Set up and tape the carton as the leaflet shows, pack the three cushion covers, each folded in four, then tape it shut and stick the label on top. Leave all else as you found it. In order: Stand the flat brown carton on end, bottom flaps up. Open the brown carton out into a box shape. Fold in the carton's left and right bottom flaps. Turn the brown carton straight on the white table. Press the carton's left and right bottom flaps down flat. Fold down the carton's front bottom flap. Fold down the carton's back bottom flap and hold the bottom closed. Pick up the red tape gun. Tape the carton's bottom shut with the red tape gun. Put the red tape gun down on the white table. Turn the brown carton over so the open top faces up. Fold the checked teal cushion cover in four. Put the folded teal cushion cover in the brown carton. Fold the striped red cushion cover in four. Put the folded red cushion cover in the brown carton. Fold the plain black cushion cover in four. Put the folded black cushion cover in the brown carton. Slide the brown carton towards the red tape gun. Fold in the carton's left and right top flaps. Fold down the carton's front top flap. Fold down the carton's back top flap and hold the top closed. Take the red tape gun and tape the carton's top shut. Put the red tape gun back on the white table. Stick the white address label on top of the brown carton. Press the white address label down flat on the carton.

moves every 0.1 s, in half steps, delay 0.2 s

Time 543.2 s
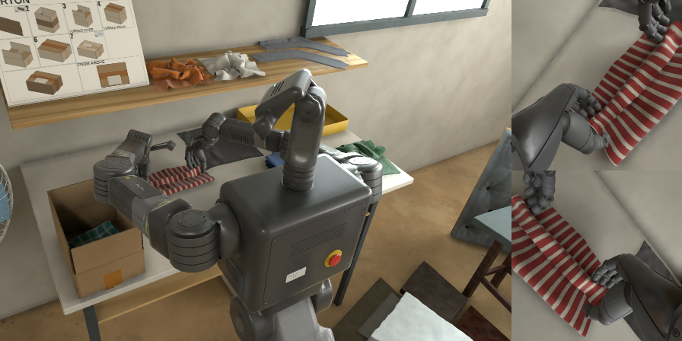C537 R471743571513598487428518567044t515517624i521576626m504576625r487577622l473579610e552680526 L429743545505598482528482406045t515483625i521423626m504423626r487423621l472421609e433670455

R498506502512500512500 L500508502517500505500l500498500e486500488
R495502505510500510500e513504504 L497502507515500503500t500501500l500499500e493500493
R494498511508500511500 L494498511513500504500
R491496516508500509500 L491498516511500502500
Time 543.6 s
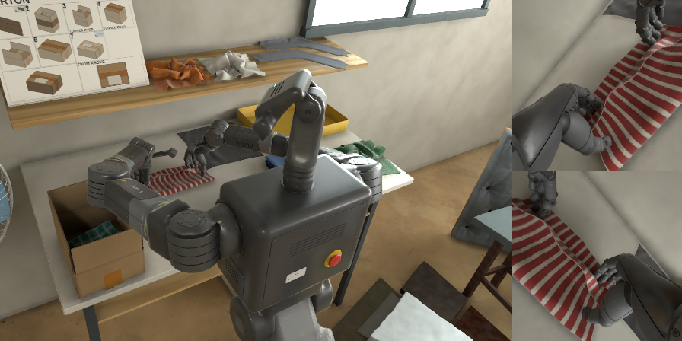C537 R470746572505600496427507568055t515512624i521582626m504582625r487583621l473585610e557684527 L429746547502600494529493404056t515488625i521418626m504418626r487417621l472415609e430671452

R491500518 L487500517507500503500
R487496519502500502500 L487494519
R487492521 L489492520
R489490518 L491490518
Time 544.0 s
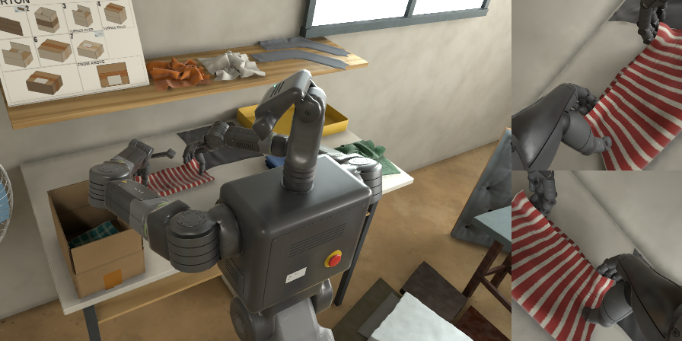C537 R468746577500600500427500568055t515512624i521582626m504582625r487583621l473585610e555684526 L426746551500600500529500404056t515488625i521418626m504418626r487417621l472415609e431673453

R491486518 L491488516
R488482514 L491484516
R490480514 L490482514
R492478512500500500500 L492478512500500500500
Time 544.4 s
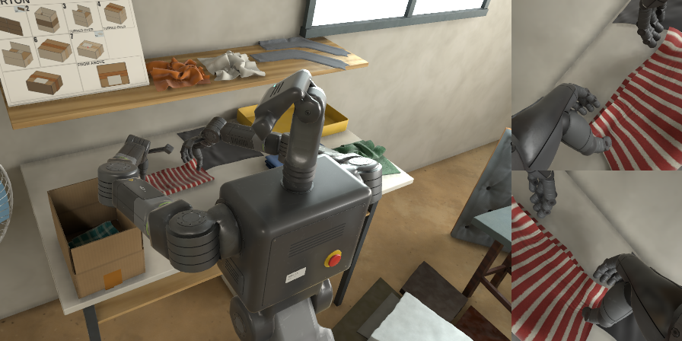C537 R465744581500600500427500568055t515512624i521582625m504582625r487583621l473585610e549682525 L424744556500600500529500404056t515488625i521418626m504418626r487417621l472415609e436673457

R496478511 L494476509
R495474507498500498500 L496474509498500498500
R497476505 L497474507
R498484500
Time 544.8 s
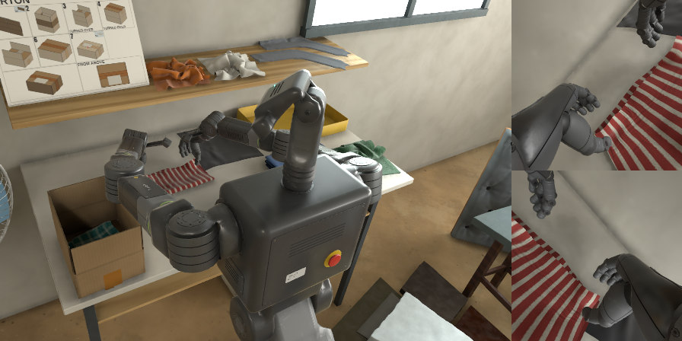C537 R463740584501600499427501568055t515512624i521582626m504582625r487583621l473585610e545678523 L422740558500600499529499404056t515488625i521418626m504418626r487417621l472415609e439672460

L500492498
hold
hold
hold
hold
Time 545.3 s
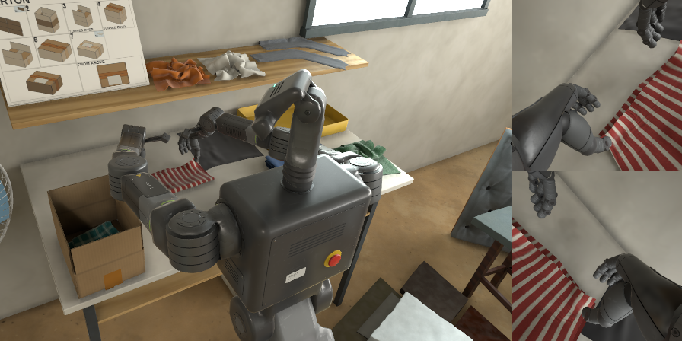C537 R463738584501600499427502568055t515512624i521582626m504582625r487583621l473585610e543677523 L421738559501600498529498404056t515488625i521418626m504418626r487417621l472415609e440671461

L503496495
L505496495
hold
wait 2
R511492494t500499500i500501500m500501500r500501500l500501500 L509494494500506500500t500505500i500495500m500495500r500495500l501498500
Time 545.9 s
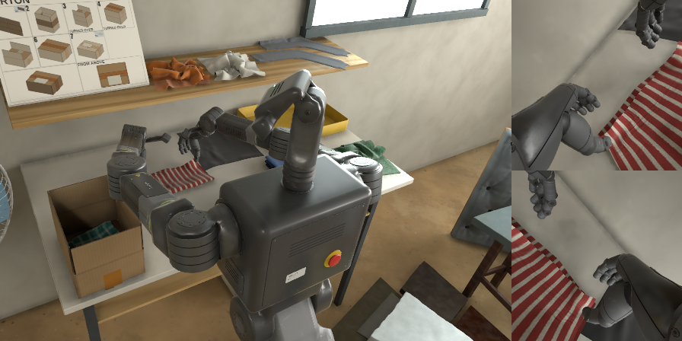C537 R463738584501600499427502568055t515512624i521582626m504582625r487583621l473585610e543677523 L422738559501600499529498404056t515488625i521418626m504418626r487417621l472415609e439671460

R520488488 L517490491500512500500
R531486482 L524488487500520500500
R539484479500498502500 L532486486502528502500
R543484478 L534488486502530500500t500501500
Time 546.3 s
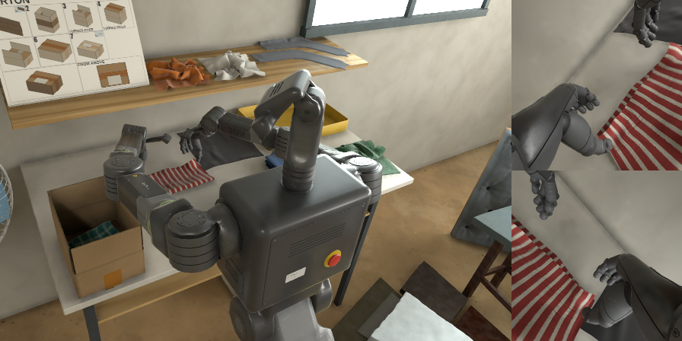C537 R465737583501600499427502568057t515511624i521583626m504583625r487584621l472586610e548678525 L424737558501600498523498403064t515492625i521413626m504413626r487413621l473413609e438671459

R542482476500498500500e562496519 L536490485502530500500e488498490
R542482474e558494516 L536492485500530500500
R540480476e555494512 L534490486500530500500
R540482476500500500500 L534494486500530498500
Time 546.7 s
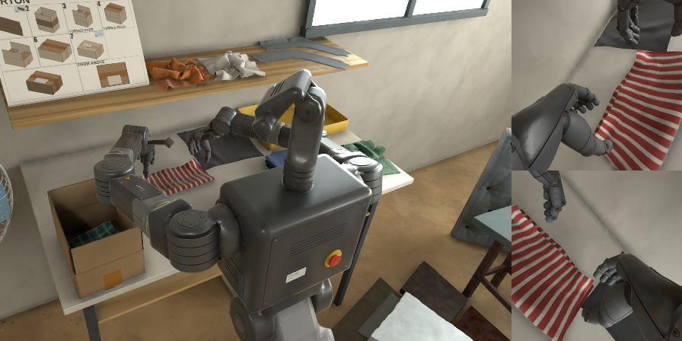C537 R474733579500600500426500568057t515511624i521583625m504583625r487584621l472586610e562679530 L431735556500600500501500400066t515494625i521413626m504413626r487412621l473413609e433671455

R539480479 L532494488502530498500
R538482477 L534498488502530500500
R538480477 L532500486500530500500
R538480477 L532500486500530500500
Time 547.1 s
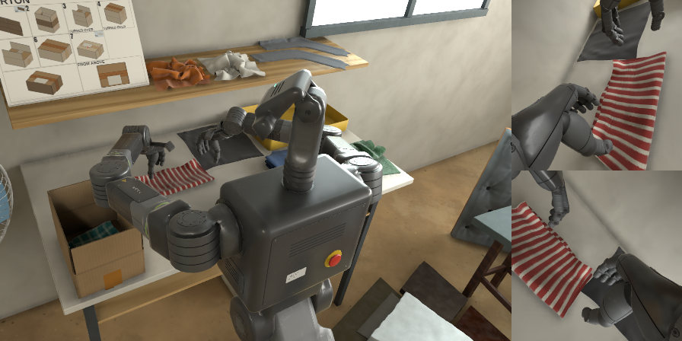C537 R483730573500600500426500568057t515511624i521583625m504583625r487584621l472586610e577678533 L439734553500600500476500403066t515494625i521413626m504413626r487412621l473413609e431672453

R538482477 L532500488500530500500
R537482477500498500500 L532502488500530500500
R537482477 L532504488500532498500
R537480477 L530506488500532498500
